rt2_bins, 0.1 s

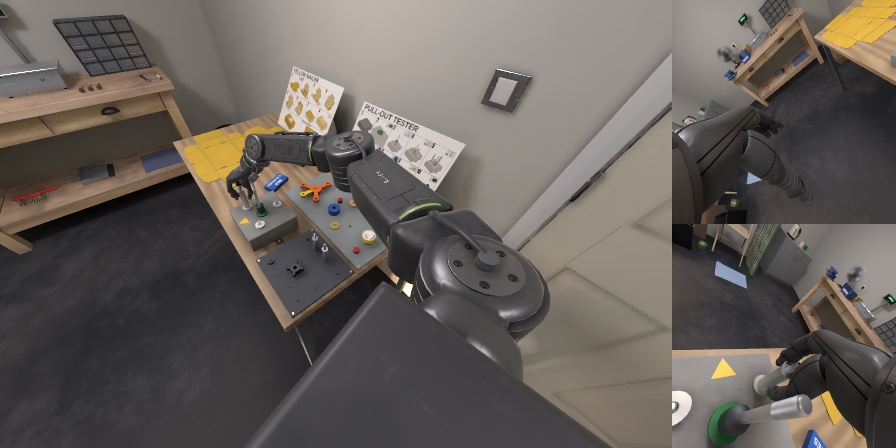R 697 -266 107, 2 4 -100, 82 57 4, 27, tips 13 19 105, 20 59 106, 5 59 105, -8 34 54, -18 33 48. L 502 202 342, 0 0 -100, -100 0 0, 81, tips 13 10 103, 18 -89 104, 3 -90 105, -11 -90 102, -24 -88 86. Base. Head -48 49. Camera 107 -58 594, 44 -49 -75, -74 -67 0

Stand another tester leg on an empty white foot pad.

0 128 128 130 128 128 128 168 128 128 128 128 128 128 128 128 128 128 128 129 128 128 128 128 128 128 128 128 128 0 128 128 128 128 128 128 128 128 128 128 128 128 128 128 128 128 128 128 128 128
